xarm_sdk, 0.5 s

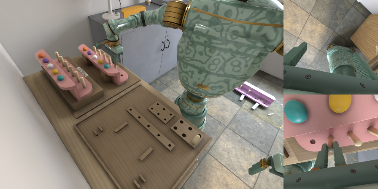R 162 -531 94, 1 -1 -100, -36 -93 1, 14. L 497 280 111, 0 0 -100, 0 -100 0, 110. Base. Camera 797 -83 638, -63 -25 -74, -42 91 5
right.set_servo_cartesian([161.6, -530.6, 94.1, 179.7, -0.6, -21.3])
right.set_gripper_position(111)
left.set_servo_cartesian([496.7, 279.9, 111.0, 179.9, 0.0, 0.0])
left.set_gripper_position(850)
base.move(0.0, 0.0, 0.0)

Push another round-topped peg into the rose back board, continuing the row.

right.set_servo_cartesian([161.8, -531.1, 93.7, 180.3, 0.0, -21.3])
right.set_gripper_position(204)
left.set_servo_cartesian([497.9, 278.1, 111.1, 180.0, 0.1, 0.0])
base.move(0.1, 0.0, 0.0)
